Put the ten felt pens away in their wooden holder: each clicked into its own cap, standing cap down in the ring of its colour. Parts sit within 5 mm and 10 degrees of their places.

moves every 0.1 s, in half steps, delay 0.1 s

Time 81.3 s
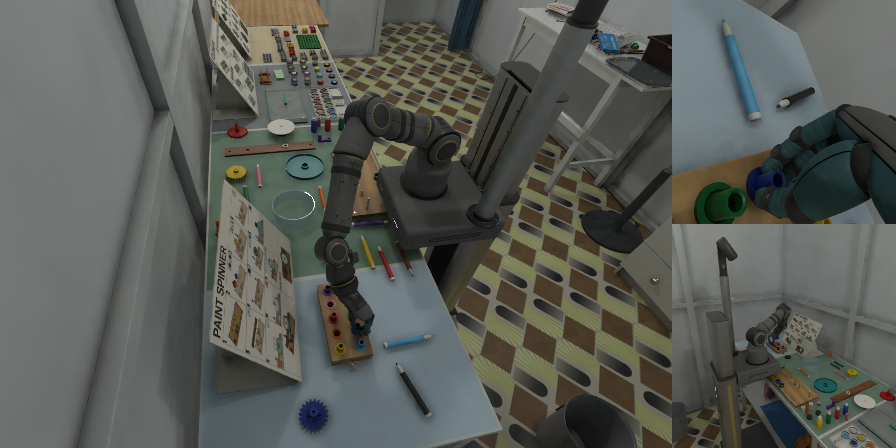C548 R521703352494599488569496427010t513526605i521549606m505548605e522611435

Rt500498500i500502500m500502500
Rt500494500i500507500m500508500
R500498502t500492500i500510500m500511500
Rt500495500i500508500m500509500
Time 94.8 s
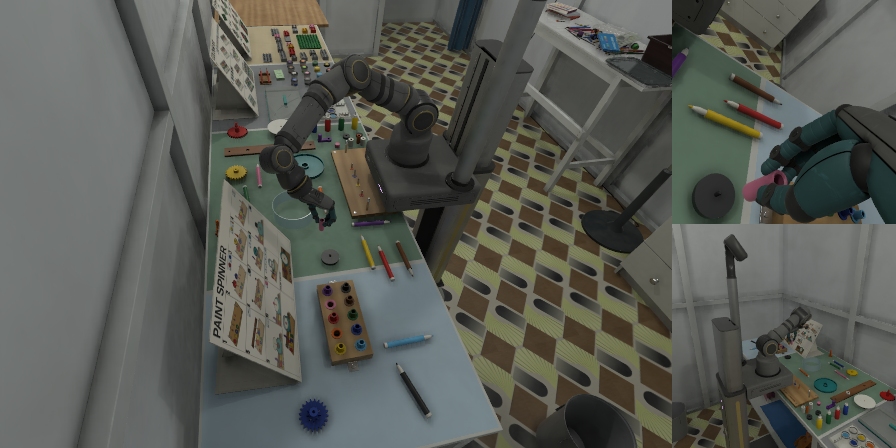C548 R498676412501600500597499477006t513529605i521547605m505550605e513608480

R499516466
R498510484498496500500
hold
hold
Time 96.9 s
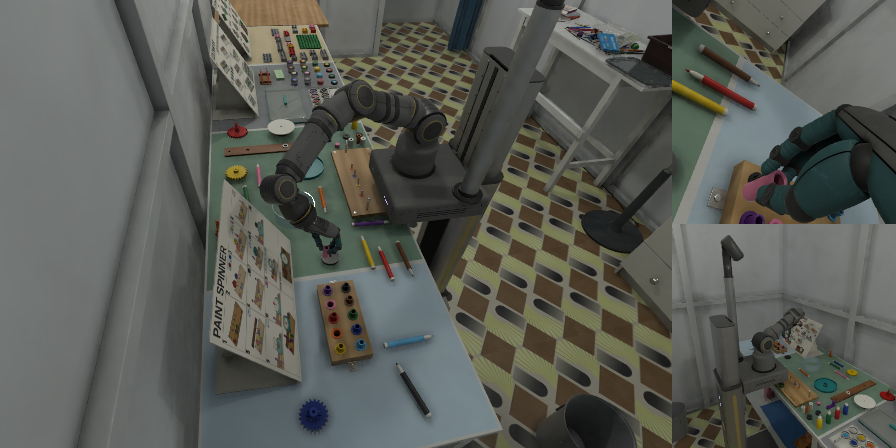C548 R501678390500600499598500482006t513529605i521547605m505550605e516614459

B499552503
B499542502
B499527501
hold
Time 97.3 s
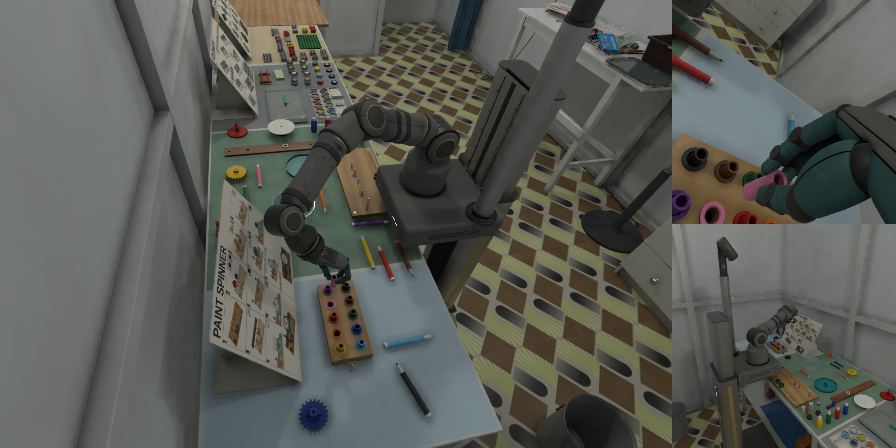C548 R506678370500600500599500483006t513529605i521547605m505550605e520614438

hold
hold
hold
hold
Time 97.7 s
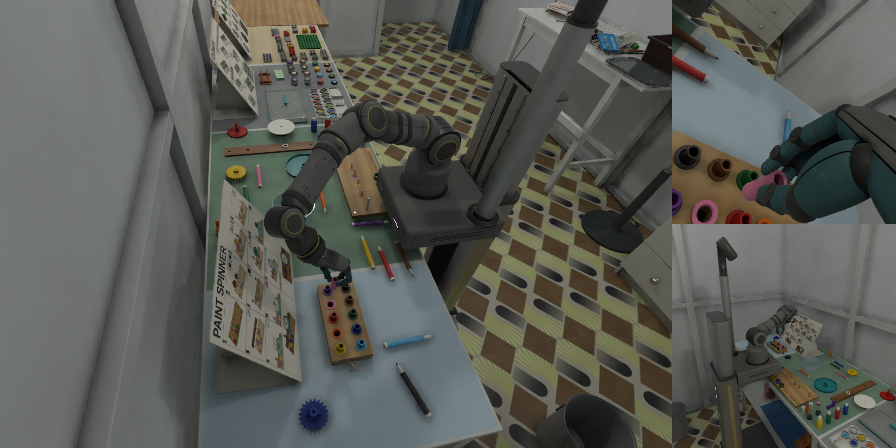C548 R506678369500600499599500483006t513529605i521547605m505550605e521614435

hold
Rt500511496i498495498m500494497
hold
Rt500509497i498496499
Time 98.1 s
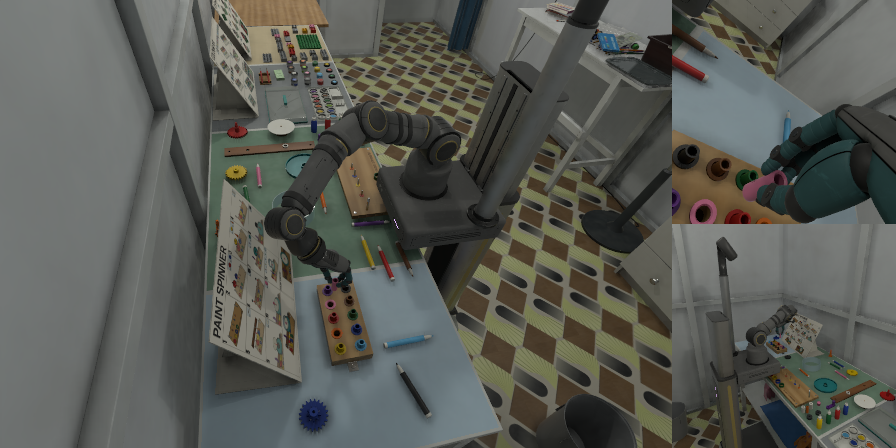C548 R506678369500600500599500483007t513529604i520547605m505549605e521614435

Rt500508498i499497499m500496498
hold
hold
R496516502
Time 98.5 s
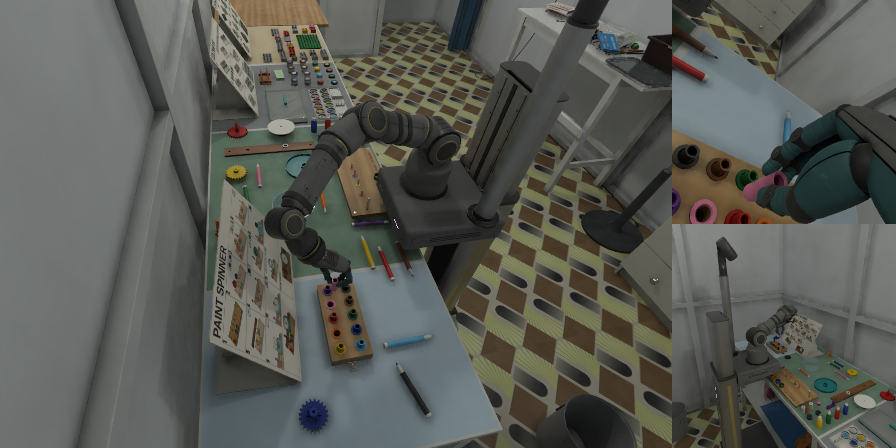C548 R506678369500600500599500483007t512529605i520548605m505550605e521614435

R494534504500500498500
R492554504
R492564504500500496500
R494574504
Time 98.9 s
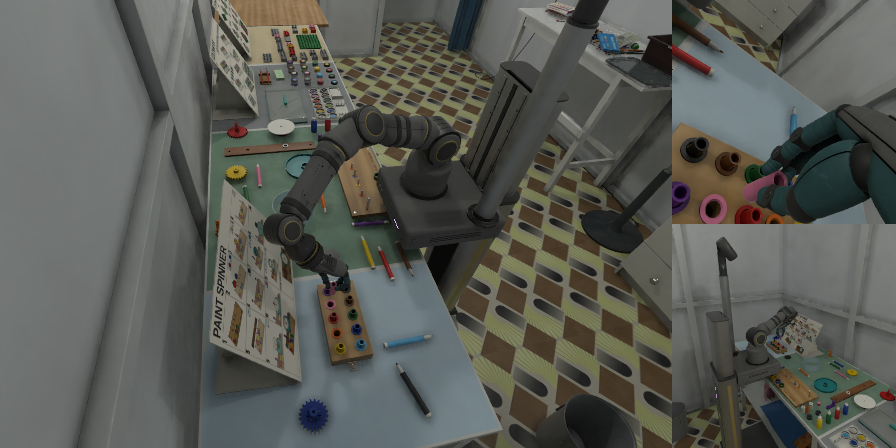C548 R505684369501600500598499483007t512529605i520548605m505550605e520616434

R496578504500500498500
R498568504
R498554502
R498540502
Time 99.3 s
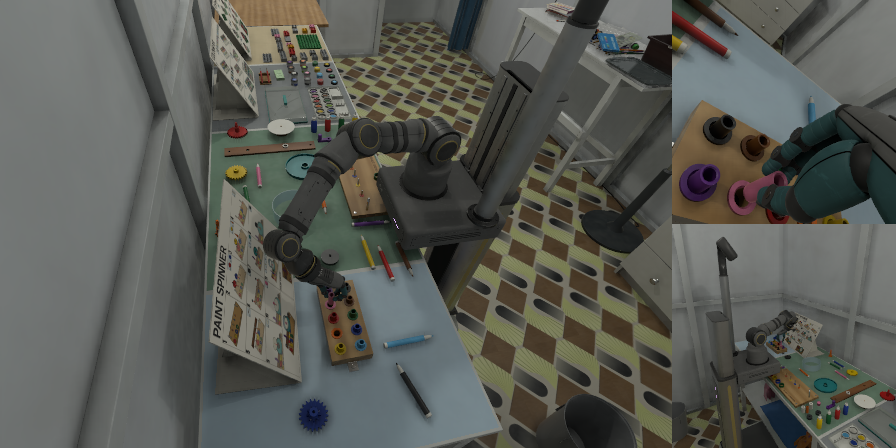C548 R505696369503600500598497483007t512529605i520548605m505550605e518623432

R498534502
R500526502
R500518502t501506498i500497499m500497498
Rt500502500i500499500m500499500
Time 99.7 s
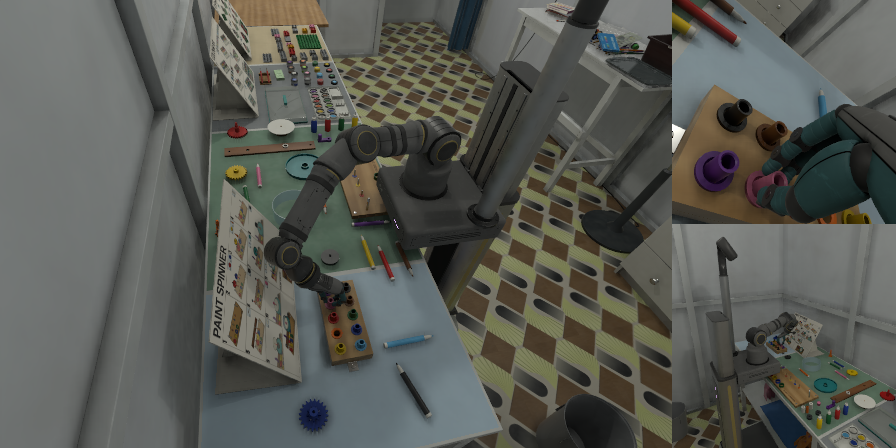C548 R504702369503600500598497483007t512529605i520548605m505550605e518627432

Rt500499500i500501500m500501500
Rt500499500i499502500m500501500
Rt500498500i500502500m500502500
Rt500498500i500503500m500503500
Rt500495500i500507500m500506500
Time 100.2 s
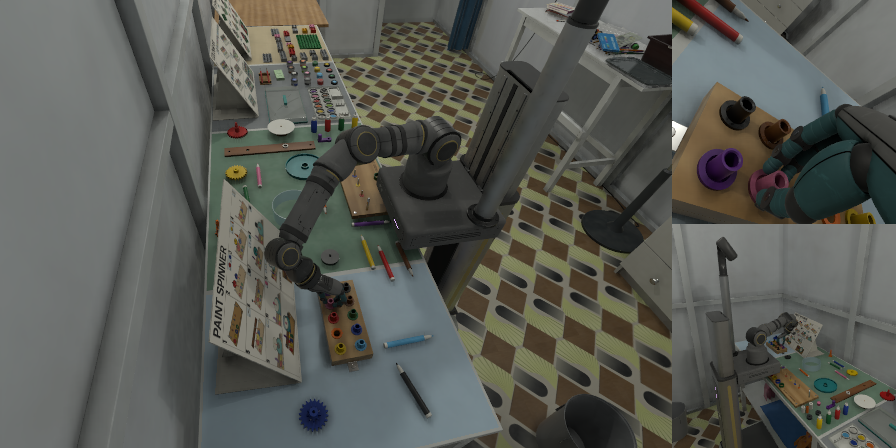C548 R504703370502600500598498483012t512526605i520550606m505552605e517628431

Rt501492500i500510500m500508500
Rt501494500i500508500m500506500
Rm500503500
hold
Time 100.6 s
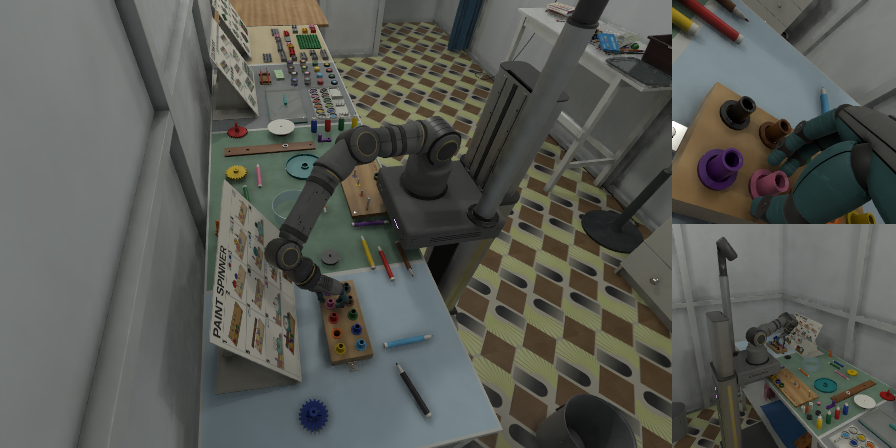C548 R504703370502600500598498483027t512520605i520559605m505560605e517628431

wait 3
R500484508500502500500
R502470516500506500500
R504462540500514500500
R509464564500522500500
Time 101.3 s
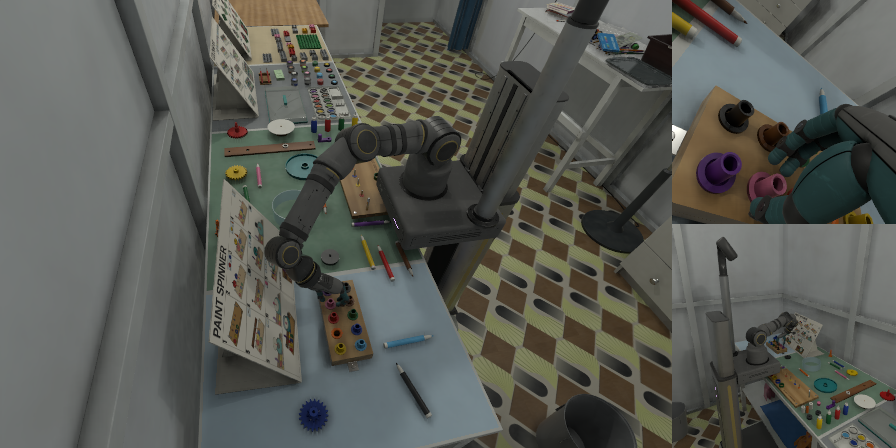C548 R505701370502600500598498482028t513519605i520560605m505560605e517626433

R513470592500532500500
R515474610500538500500
R517480624500544498500
R520484632502546498500
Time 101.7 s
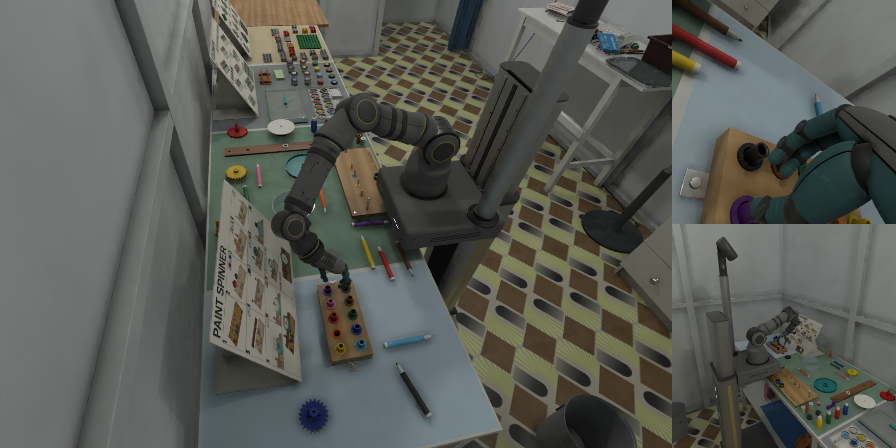C548 R506696383502600499594498466028t513519605i520560605m505560605e517613447

R522488636502548498500
R522488638502548498500
R520492638500550498500
R520492638500550498500
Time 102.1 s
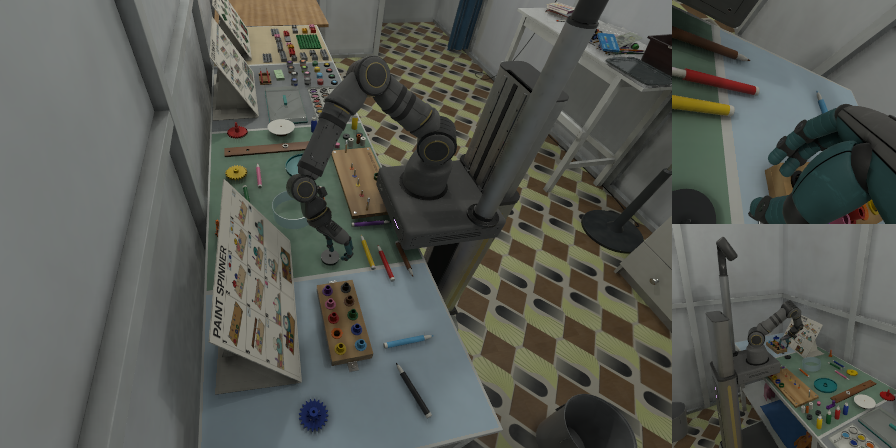C548 R510693405502600499581498442028t513519605i520560605m505560605e524599466

R520494636502550500500
R520496636502548500500
R520496636502548500500
R520496638500548498500
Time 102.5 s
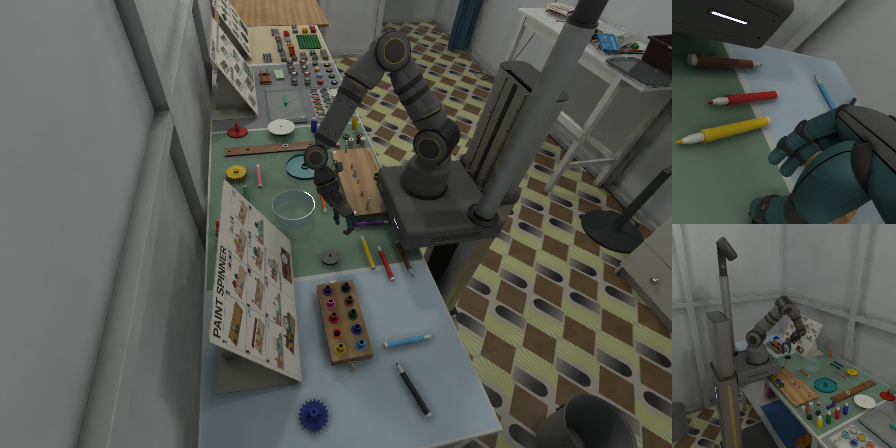C548 R513692428501600499561499421028t513519605i520560605m505560605e538590480

R522496638502548498500
R522498636502548498500
R520498636502548500500
R520500636502548500500
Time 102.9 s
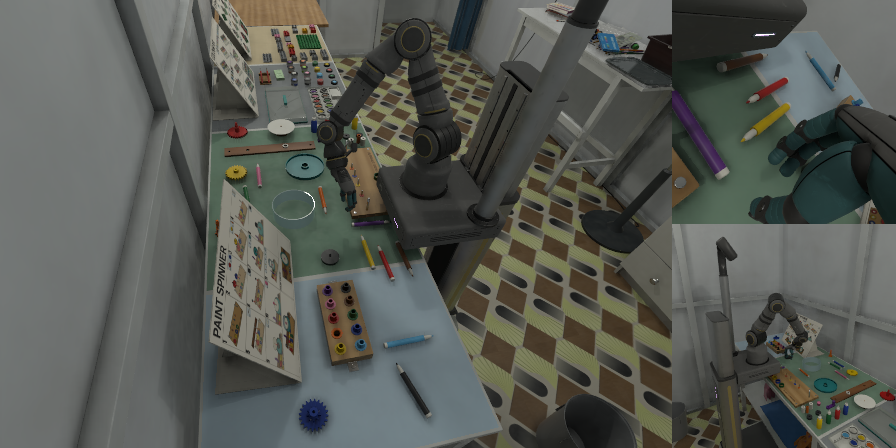C548 R517692451501600499537498407028t513519605i520560605m505560605e552585486

R520500636502548500500
R520500636502548498500
R518500636502550498500
R520500636502550498500
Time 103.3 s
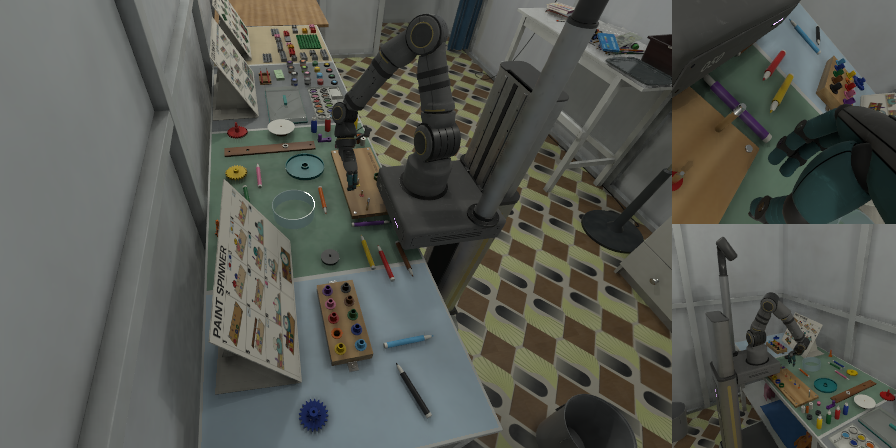C548 R520692474501600499509499400028t513519605i520560605m505560605e560583489

R520500636502550500500
R520500636502548500500
R520500636502548500500
R520500636502548500500
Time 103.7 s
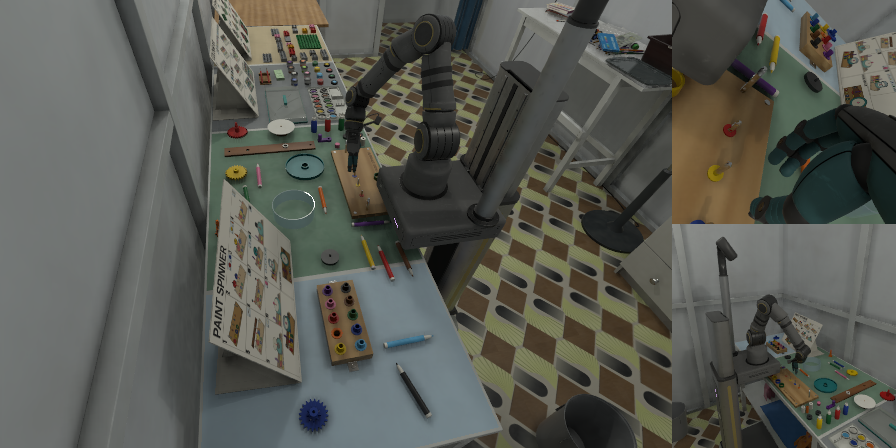C548 R523692497500600499480499402028t513519605i520560605m505560605e566585494

R520502636502550500500
R520502636502550500500
R520502636502550500500
R520502634502548500500
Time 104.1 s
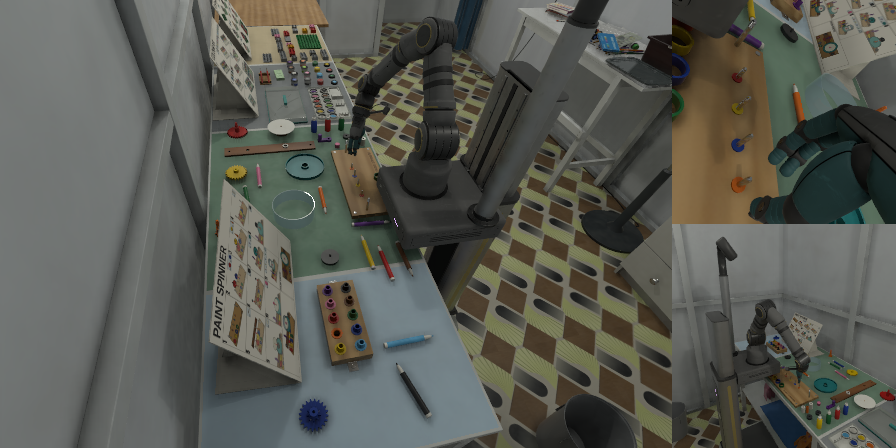C548 R527692519500600499453499412028t513519605i520560605m505560605e569590501

R520502634502548500500
R520502630502546500500
R515502616502542500500
R513502596502536500500
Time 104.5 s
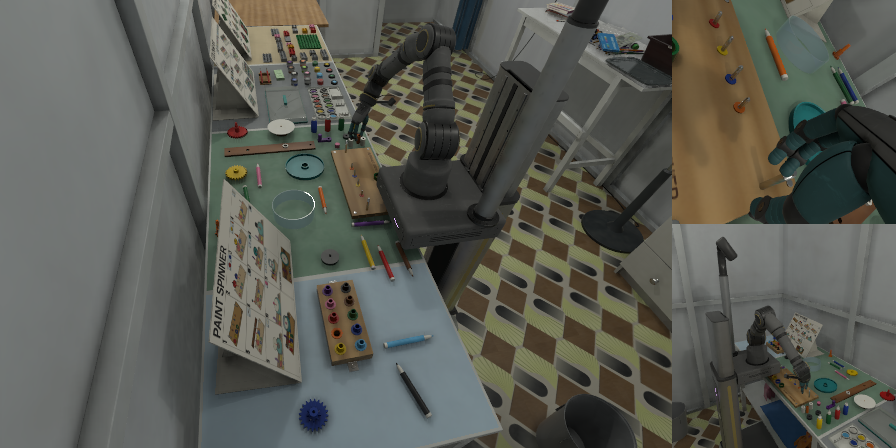C548 R530692542500600499430500428028t513519605i520560605m505560605e572596509

R509502572502528500500
R505500552502520500500
R502500530
R500500514500506500500
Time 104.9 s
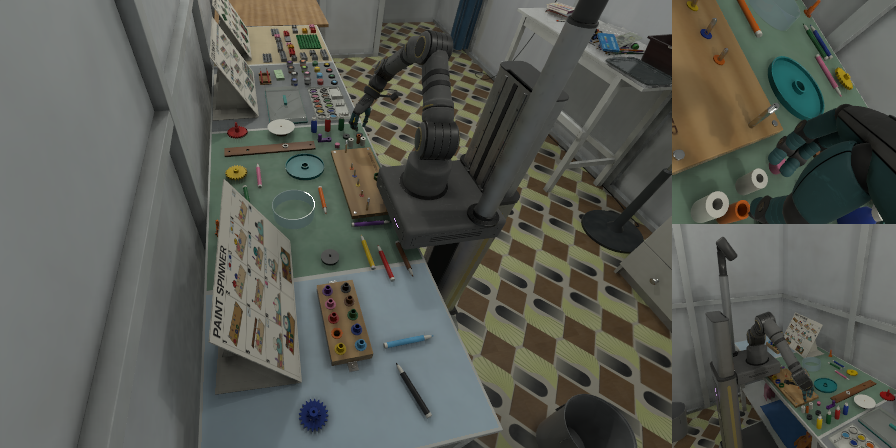C548 R533693556500600499419500442028t513519605i520560605m505560605e573602513

R500500504500502500500
R498500500
hold
hold
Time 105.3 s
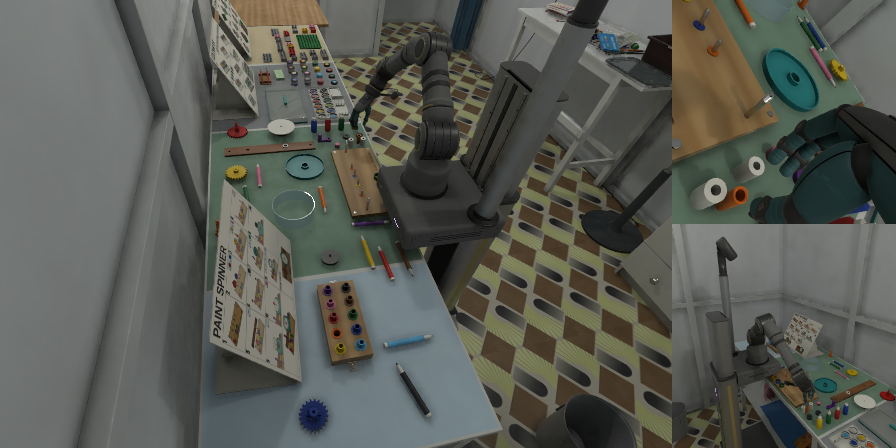C548 R533693558500600500417500444028t513519605i520560605m505560605e573603514

hold
hold
R498500496
hold
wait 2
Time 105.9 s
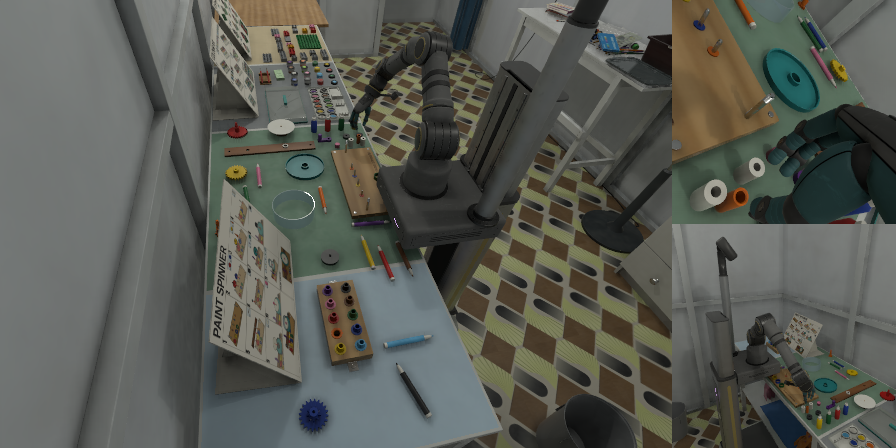C548 R533693558500600500417500444028t513519605i520560605m505560605e573603514

R500522500500496500500t500503500i500497500m500497500
R500544500502492500500t500506499i500498500m500499500
R500556500t501510498i500496499m500497499
R498548500t500502500i500499500m500499500
R498536500t500503499i500497499m500498499
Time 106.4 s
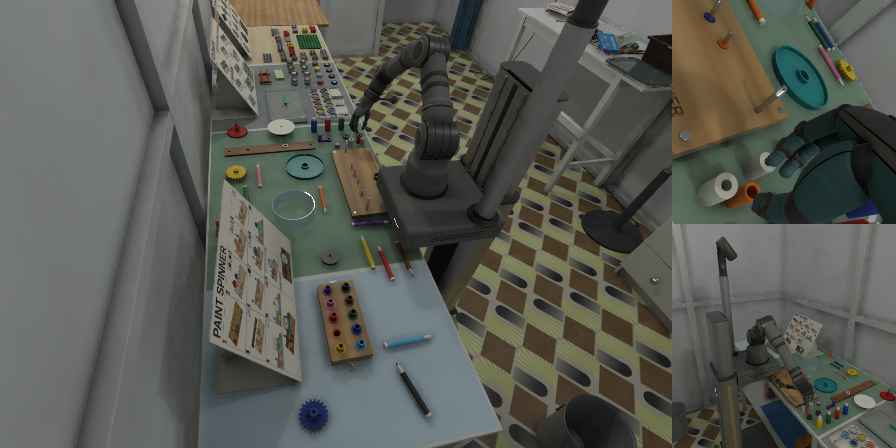C548 R533698558500600500419500441021t513524604i520557605m505558605e573606516

R498528498t500498500i500499500m500499500
R500522498t500503500i500496500m500496500
R500516500t500502501
R498510500i500496501m500496501
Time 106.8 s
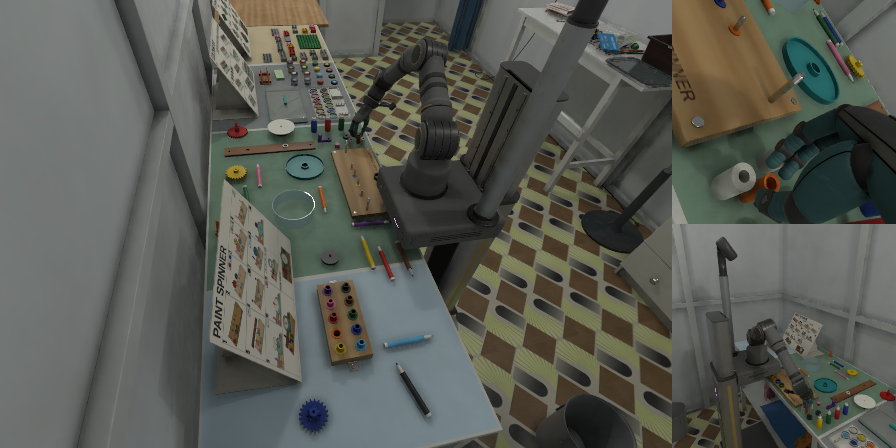C548 R533704558500600500419500441017t513526604i520555605m505556605e573609518

R498504500t500503500i500496500m500496500
Rt500505500i500495500m500495500
Rt500503500i500494500m500495500
Rt500502499i500498499m500499499
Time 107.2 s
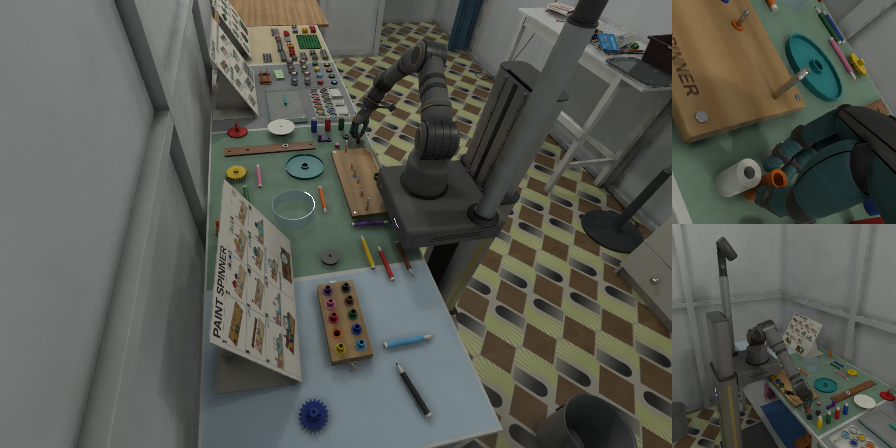C548 R533705558500600500419500441010t513528605i520551606m505551605e572610518

Rt500507497i499498498m500498498
Rt501512496i499497498m500497498
Rt501512496i499496498
R498490498t501510497i499495499
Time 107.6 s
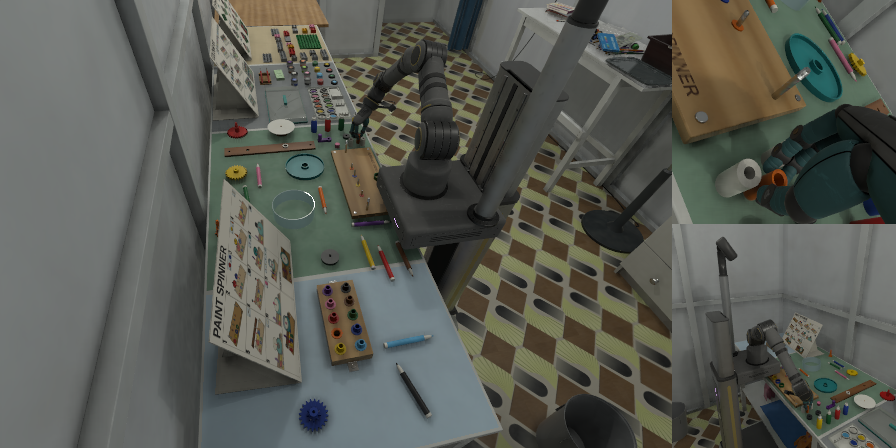C548 R533705558500600500419500441008t513529604i520550605m506550605e572610518

R498474498m499495498
R494454492500498500500
R490434482500496500500
R478422458500490500500
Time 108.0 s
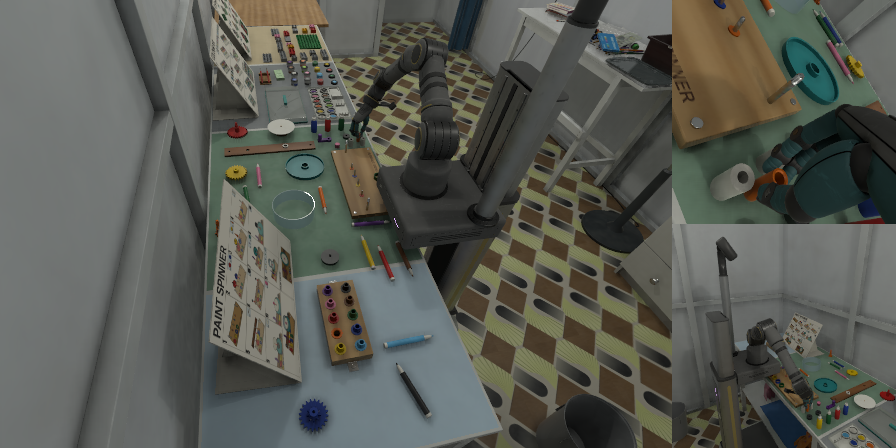C548 R533702558500600501419500441007t513530604i520550605m505551605e573608517

R463418430498482500500
R451424407498474500500
R445436391498470498500
R443448381500468498500
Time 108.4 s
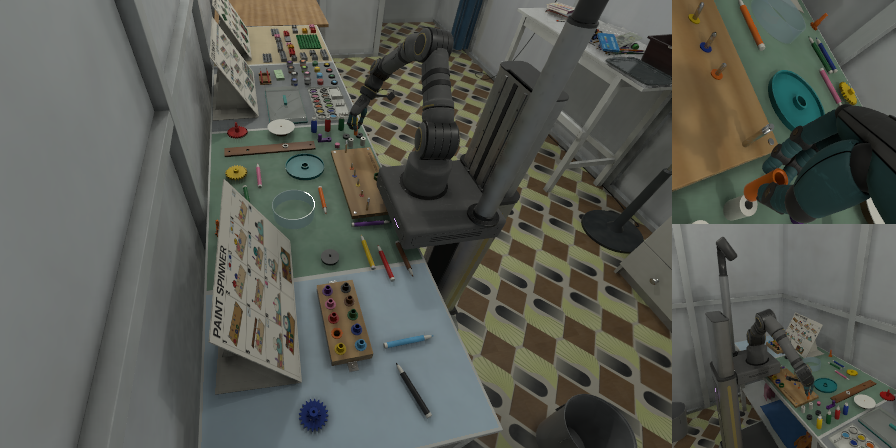C548 R528689549500600500425500434007t513530604i520549605m505550605e571597509

R443458375500468500500
R442464373500466500500
R444470373498466500500
R446474371498466500500
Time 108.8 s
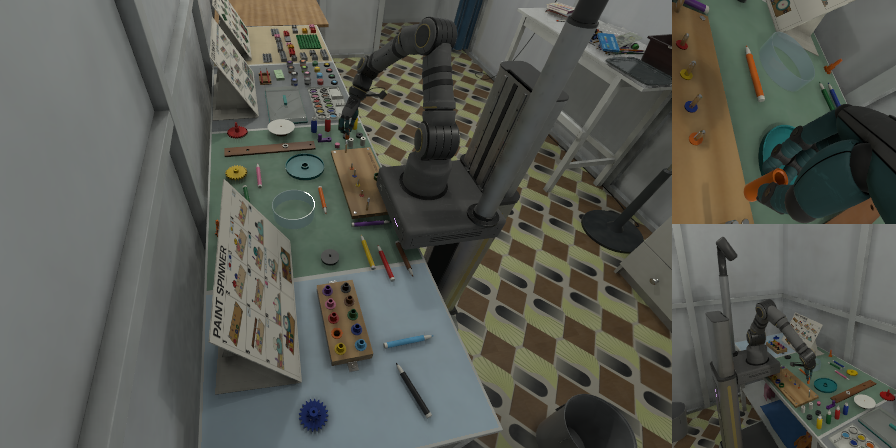C548 R518681528500600501438501422007t513530604i520549605m505550605e568588499

R448478369498466500500
R452480367498464500500
R454480367498464500500
R456482367498462500500
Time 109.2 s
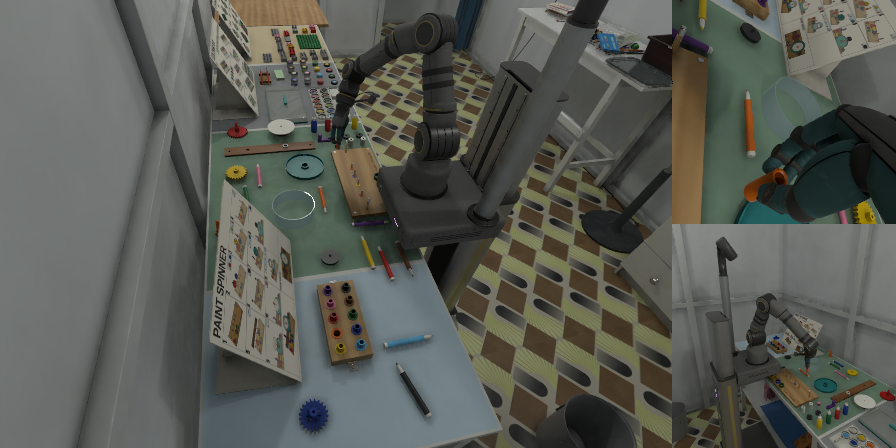C548 R510677507500600501455500411007t513530604i520549605m505550605e565583489

R458484364500462500500
R460486364500462500500
R464488362500462500500
R468490362498462500500
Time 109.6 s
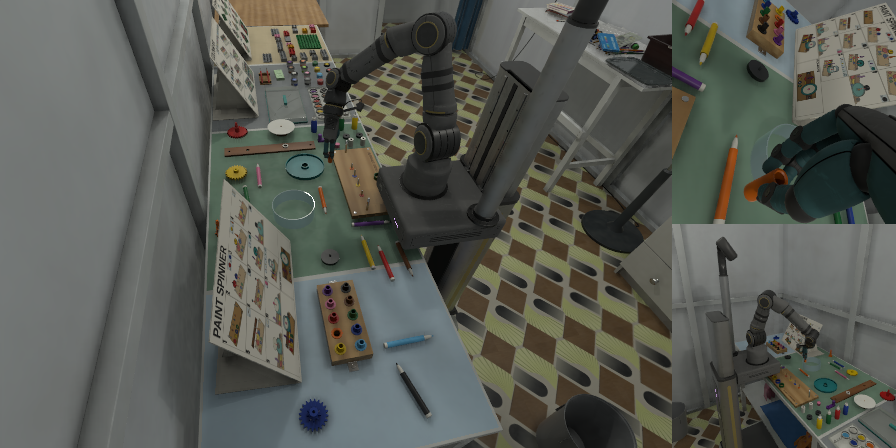C548 R503674484500600501475501403007t513530604i520549605m505550605e562580482

R470492362498462500500
R474492362498462500500e472506492
R476492360498462500500
R480494360500462500500
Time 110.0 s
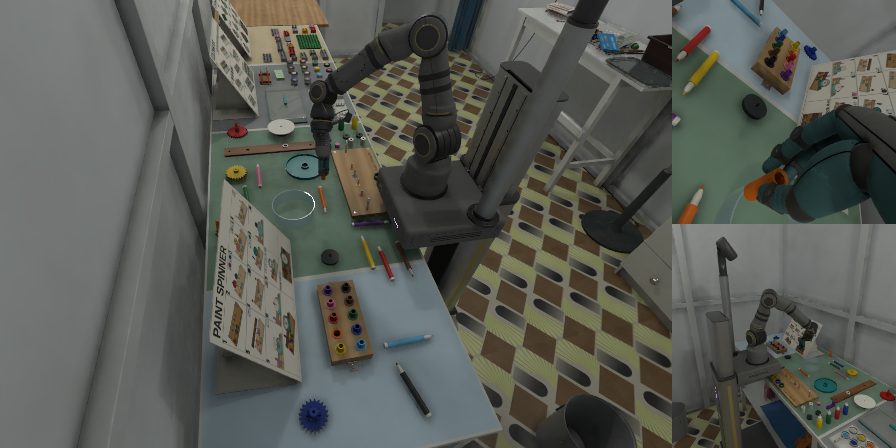C548 R498673461500600501498501400007t513530604i520549605m505550605e558580478

R484496358498460500500
R488498358500460500500
R492498360498460500500t500509497i499494498
R496500360498460500500
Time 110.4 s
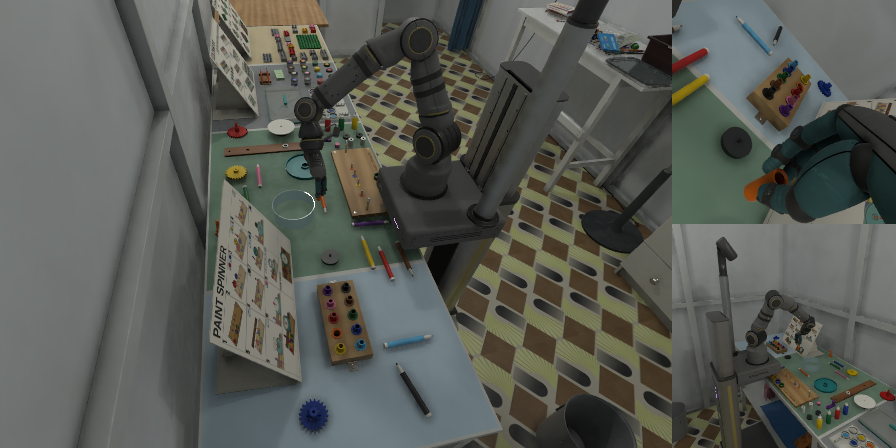C548 R495672437501600501521501402007t513530604i520549605m505550605e550583477

R500500360498460500500
R504504358498458500500
R508504358500458502500
R512506360500458502500
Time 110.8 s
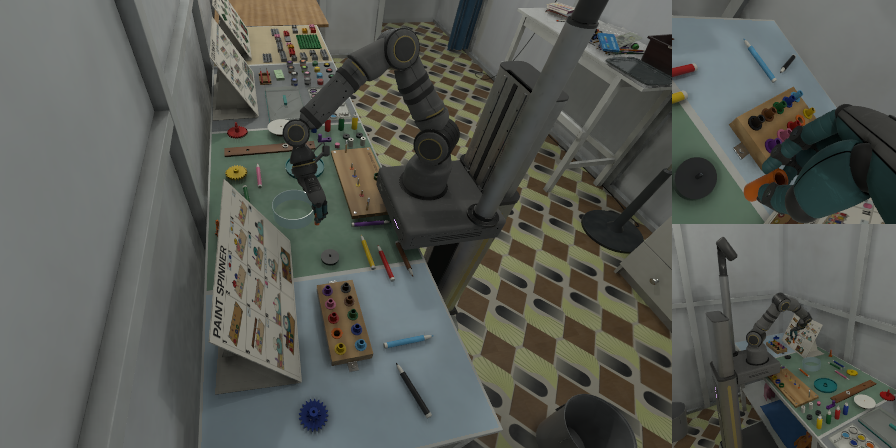C548 R495672413501600501543500410007t513530604i521549605m505551605e538588472

R516508362500460502500
R522512362498460500500
R526514362498460500500
R530518364498460500500
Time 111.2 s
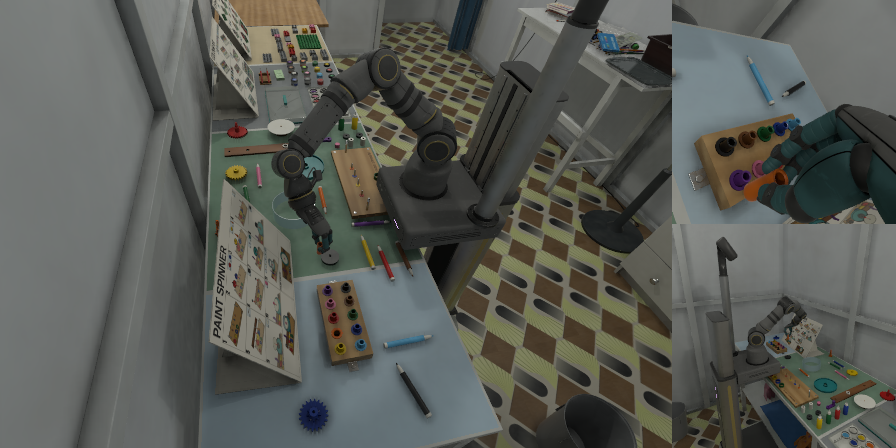C548 R497674390500600501564501423007t513530604i521549605m505551605e527596460

R532520366498460500500
R536528372498460500500
R539536376498462500500
R537544392498466502500
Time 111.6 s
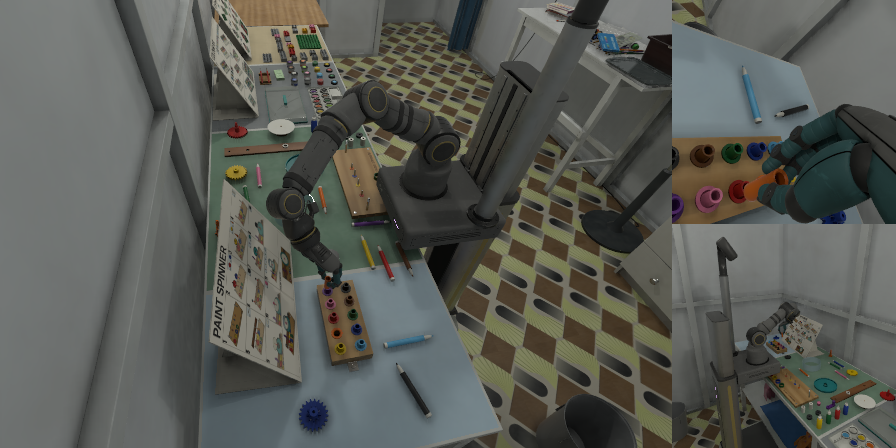C548 R503677367501600501580500440007t513530604i521549605m505551605e521609442

R529552416500474502500
R519554446500484502500
R510550472
R504536490498496500500
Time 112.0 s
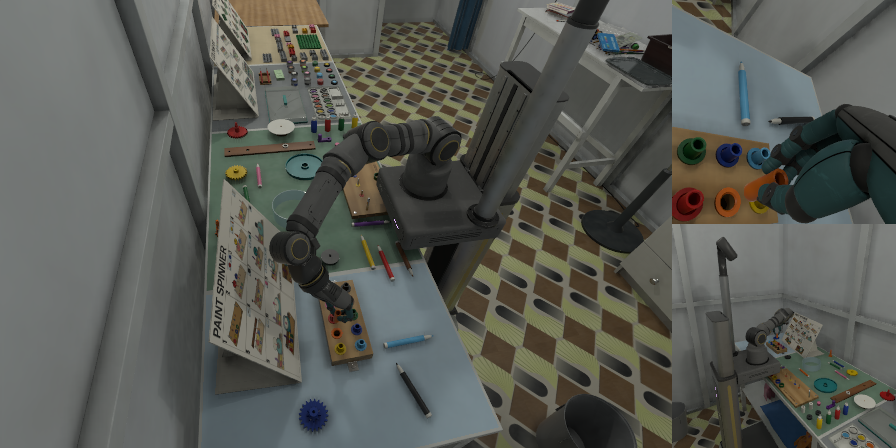C548 R508686351500600501589500455007t513530604i521549605m505551605e523623425

hold
hold
R500500502
hold
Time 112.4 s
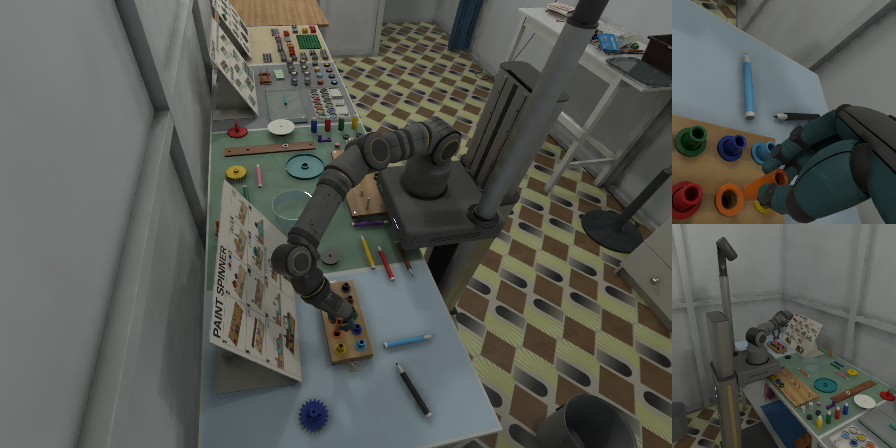C548 R509690349500600500590500457007t513530604i521549605m505551605e523627423

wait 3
R500498504
hold
hold
R500498504
hold
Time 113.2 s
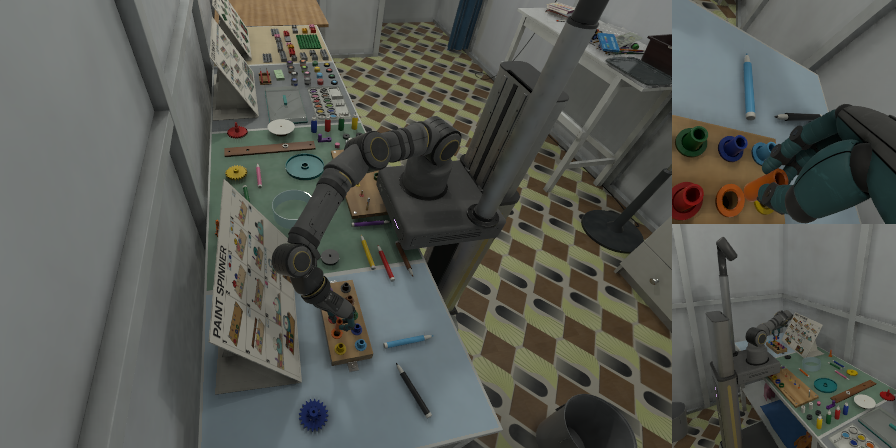C548 R509690349500600500590500457007t513530604i521549605m505551605e523626423

hold
hold
R496518504500500498500
R494538506498500494500
R494550506
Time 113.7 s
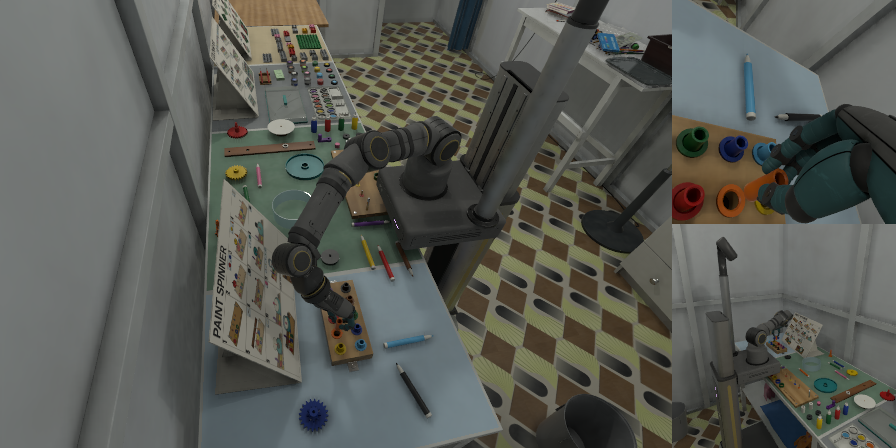C548 R509691350501600500590500457007t513530604i521549605m505551605e523626423

R498546504
R500540502
R500534502
R500526502
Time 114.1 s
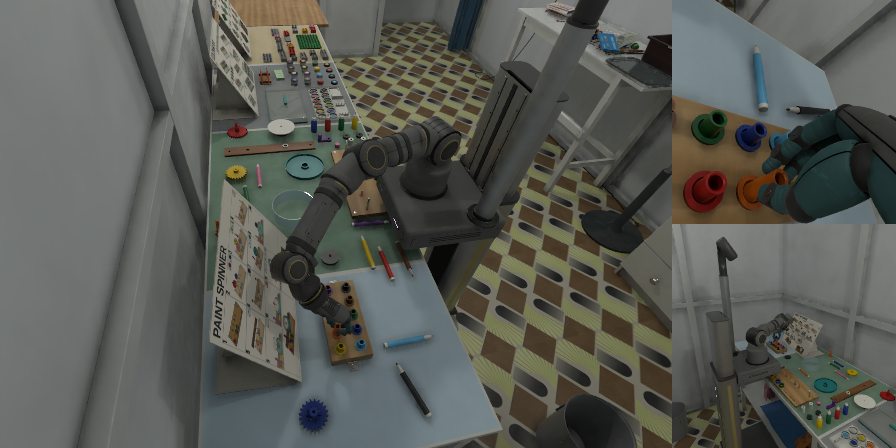C548 R508699350503600500590497457007t513530604i521549605m505551605e522632423

R500516500t501506498i498496498m500496498
Rt500502499i499498499m500499499
Rt500499500i500501500m500501500
Ri501502500m500502500
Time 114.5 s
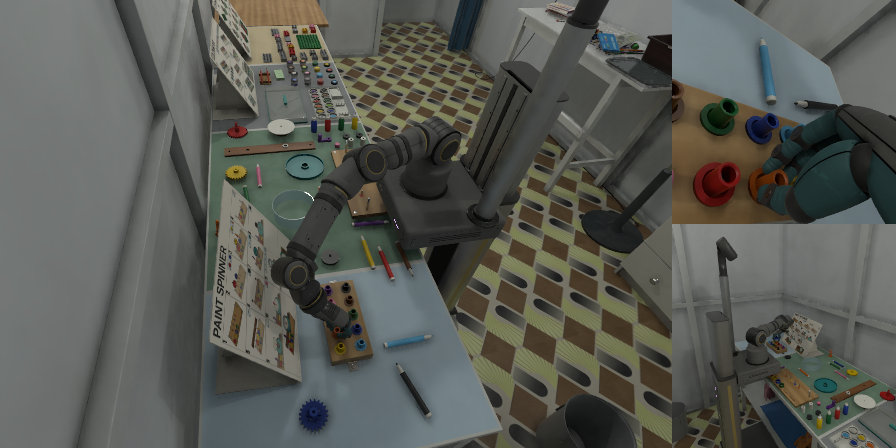C548 R508703350503600500590497457008t513529604i520549605m505550605e522634422

Rt500499500i501502500m500502500
Rt500498500i500503500m500503500
Rt500494500i500506500m500506500
Rt500492500i500508500m500507500
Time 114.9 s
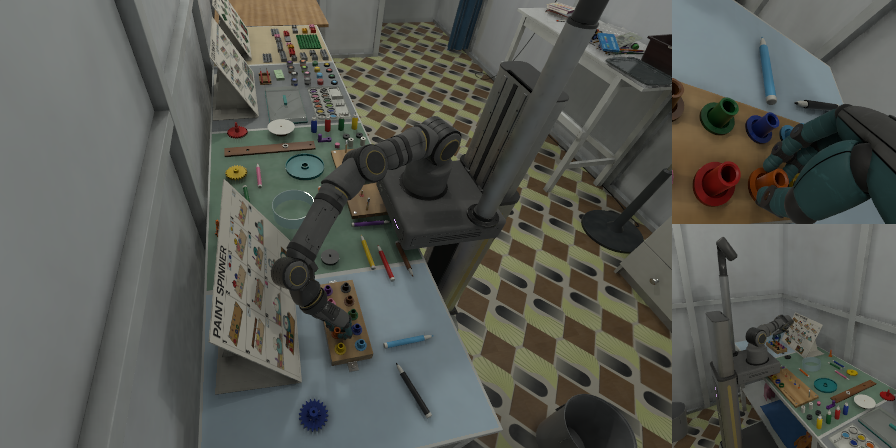C548 R508703350503600500590497457012t513528604i521551605m505553605e522634422

Rt500493500i500507500
hold
Rm501501500
Ri499500500
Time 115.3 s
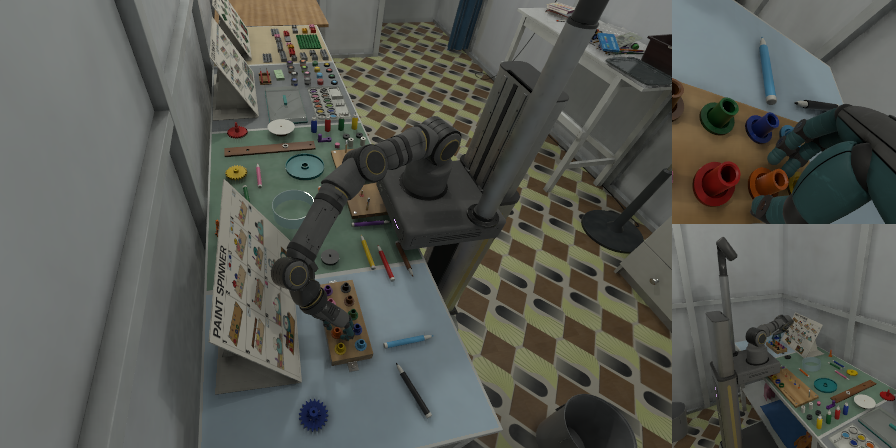C548 R508703350503600500590497457027t512520604i521560605m505560605e522634422

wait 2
R500484502
R500470502
R500460502
R500462502500502500500
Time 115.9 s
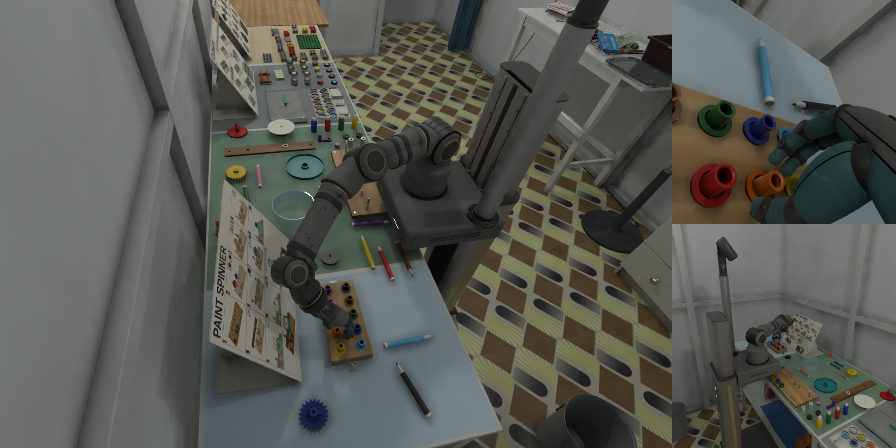C548 R508701350503600500590497456027t512519604i520560605m506560605e522633422

R500472502
hold
hold
hold
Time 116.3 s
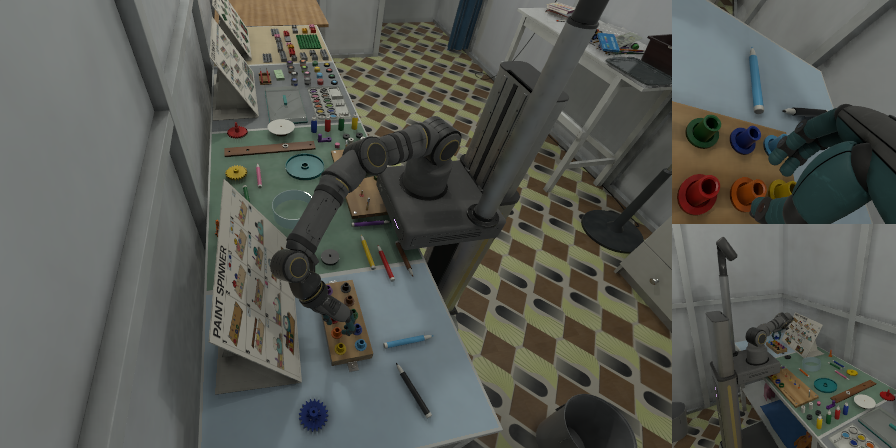C548 R508696350503600500590497456027t512519604i520560605m506560605e522630423

hold
Rt500499501i500502501m500499500
Rt500493502i499509502m499493497
Rt500482501i497518501m498482483
Rt500475499i496524499m499478466
Rt500477497i495520497m501485466
